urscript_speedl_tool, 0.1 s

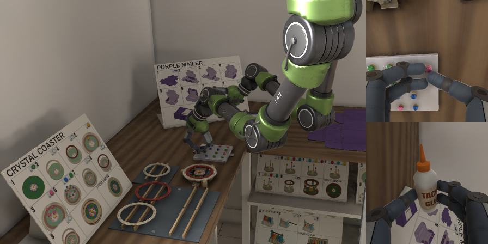R 75 614 1726, -98 21 1, -21 -98 -4, 26, tips 0 -22 145, 12 21 146, -12 22 146. L 24 739 1512, 3 100 -2, -89 3 45, 0, tips 0 9 129, 12 -10 132, -12 -6 129. Base. Camera 1546, -2 38 93, 100 5 0

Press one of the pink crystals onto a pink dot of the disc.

speedl(in_tool([0.000, 0.000, 0.000, 0.00, 0.00, 0.00]), a=5) # right
rq_move(232) # right
set_thumb([0.000, 0.000, 0.000]) # right
set_index([0.000, 0.000, 0.000]) # right
set_middle([0.000, 0.000, 0.000]) # right
speedl(in_tool([0.128, -0.053, -0.098, 0.00, 0.00, 0.00]), a=5) # left
rq_move(255) # left
set_thumb([0.000, 0.000, 0.000]) # left
set_index([0.000, 0.000, 0.000]) # left
set_middle([0.000, 0.000, 0.000]) # left
set_base([0.000, 0.000, 0.00])
